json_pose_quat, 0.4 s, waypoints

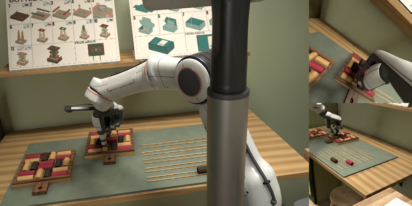R 700 266 67, 9 -1 -100, 98 -16 9, 0, tips 24 56 175, 23 82 178, 9 62 106, -14 57 94, -30 55 85. Base. Camera -401 340 629, 90 -23 -36, -27 -96 -6
{"arm": {"position": [0.700, 0.266, 0.067], "rotation": [0.032, 0.760, 0.648, 0.032], "gripper": 0.000, "thumb": [0.024, 0.056, 0.175], "index": [0.023, 0.082, 0.178], "middle": [0.009, 0.062, 0.106], "ring": [-0.014, 0.057, 0.094], "little": [-0.030, 0.055, 0.085]}, "base": [0.000, 0.000, 0.000]}

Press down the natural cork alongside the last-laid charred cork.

{"arm": {"position": [0.696, 0.262, 0.062], "rotation": [0.032, 0.761, 0.648, 0.030], "gripper": 0.006, "thumb": [0.018, 0.044, 0.178], "little": [-0.029, 0.055, 0.084]}}
